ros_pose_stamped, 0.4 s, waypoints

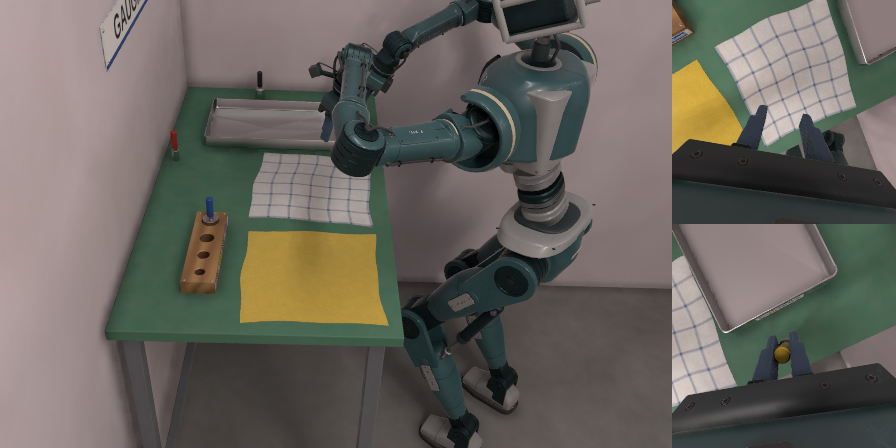R 528 -30 100, 39 18 -90, 42 -91 0, 15. L 375 288 202, 27 -1 -96, -1 -100 1, 44. Base. Camera -513 1448 1037, 48 -64 -60, -78 -62 5
right_pose: {position: {x: 0.5277, y: -0.0299, z: 0.1001}, orientation: {x: -0.953, y: -0.209, z: -0.214, w: 0.048}}
right_gripper: {position: 0.0153}
left_pose: {position: {x: 0.3751, y: 0.2878, z: 0.2018}, orientation: {x: 0.991, y: -0.006, z: 0.134, w: 0.003}}
left_gripper: {position: 0.0436}
base: {forward: 0.0000, left: 0.0000, turn_left: 0.000}

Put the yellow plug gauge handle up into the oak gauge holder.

right_pose: {position: {x: 0.5270, y: -0.0297, z: 0.1705}, orientation: {x: -0.953, y: -0.208, z: -0.214, w: 0.048}}
right_gripper: {position: 0.0002}
left_pose: {position: {x: 0.3748, y: 0.2878, z: 0.2015}, orientation: {x: 0.991, y: -0.005, z: 0.134, w: 0.003}}
base: {forward: 0.0002, left: 0.0000, turn_left: 0.000}
